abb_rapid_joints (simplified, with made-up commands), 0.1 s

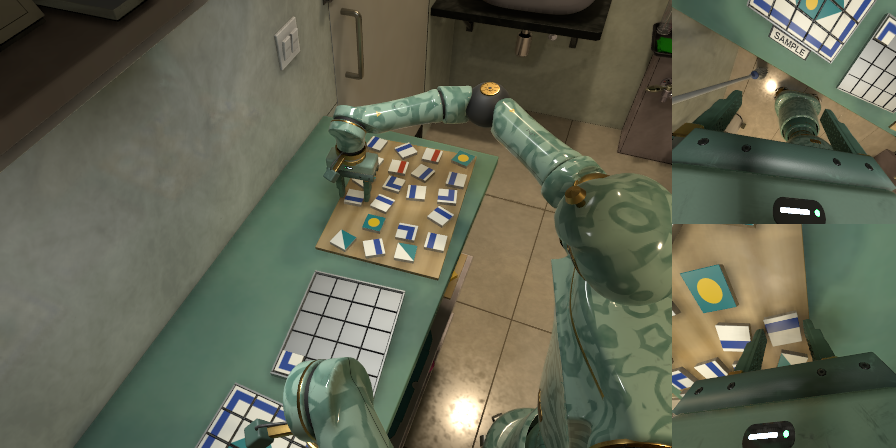R joints 115 59 -103 79 -117 104 -95, 577 -428 879, 0 0 -100, 99 -16 0, 52. L joints 151 48 -111 102 164 -121 93, 477 250 1087, 1 0 -100, 1 -100 0, 110. Torso joints 201. Base. Camera 391 454 1801, 17 -64 -75, -98 -18 -8
T_ROB_R: MoveAbsJ [114.8,59.0,-103.3,79.1,-117.1,104.3,-94.5], v10, fine, tool0;
T_ROB_R: g_MoveTo 52.0;
T_ROB_L: MoveAbsJ [151.4,47.9,-110.9,102.2,163.7,-121.4,93.3], v10, fine, tool0;
T_ROB_L: g_MoveTo 110.0;
Set_torso [200.8];
Set_base [0.0,0.0,0.0];

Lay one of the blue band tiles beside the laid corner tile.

T_ROB_R: MoveAbsJ [114.7,59.1,-103.3,79.1,-117.0,104.2,-94.5], v10, fine, tool0;
